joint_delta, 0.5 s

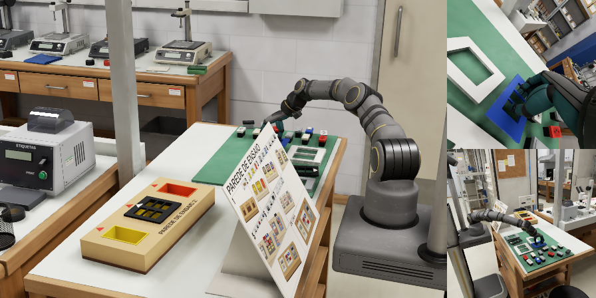R joints 69 68 36 43 -2 52 -60, 484 -445 44, 0 -1 -100, 100 1 0, 23, tips 13 22 104, 17 57 105, 3 57 105. Torso joints 586. Base. Camera 29 1428 793, 30 -88 -38, -95 -32 0

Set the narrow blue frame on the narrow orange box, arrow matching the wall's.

R485292504856519292618485t501511497i500493498m500496499
